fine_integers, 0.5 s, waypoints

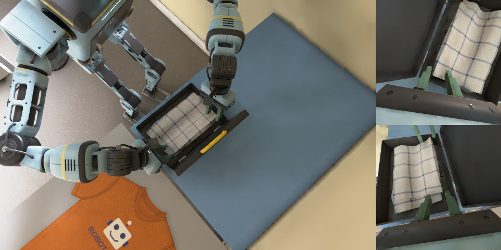R 543 -291 892, 28 56 -78, 95 -27 15, 34. L 599 -88 893, 9 -37 -92, -99 10 -14, 34. Base. Camera 783 -400 1829, -24 23 -94, 82 56 -7
54334,-29073,89174,-21242,-17014,-8709,3446,59864,-8841,89260,19228,-21915,5123,3416,0,0,0

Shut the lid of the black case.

53538,-30662,92073,-21275,-17051,-8662,3446,59781,-7317,92156,19231,-21913,5112,3416,11,6,0
